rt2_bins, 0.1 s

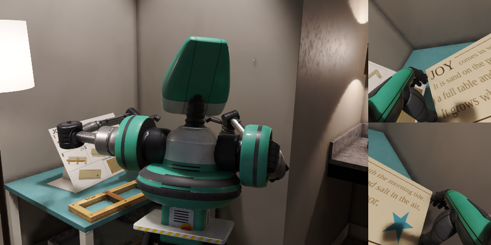R 644 25 124, -2 11 -99, 98 19 0, 80, tips 15 -1 124, 22 94 126, 4 94 125, -12 95 122, -28 94 107. L 545 383 124, 5 -11 -99, -94 -33 -1, 74, tips 9 -4 124, 17 -93 125, 4 -93 125, -13 -94 122, -27 -95 107. Base. Camera -1055 -308 676, 93 29 -23, 30 -95 1

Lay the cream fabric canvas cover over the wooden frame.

0 128 128 128 128 129 129 44 128 128 128 128 128 128 128 128 128 128 128 128 128 128 128 127 128 128 129 128 129 50 128 128 128 128 128 128 128 128 128 128 128 128 128 128 128 128 128 128
